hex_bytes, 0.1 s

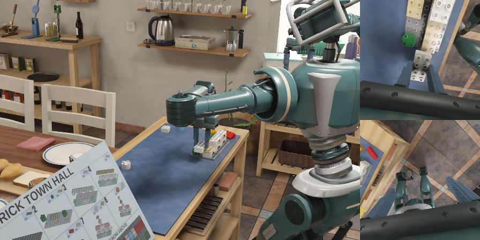R 492 405 1759, 0 100 0, 89 0 46, 110. L 94 642 1491, 0 100 -1, 91 0 -41, 31. Base. Camera 722, 1 35 94, 100 -2 0

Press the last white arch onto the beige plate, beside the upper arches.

8008008008008008000008A183381B800800800FFF800800800
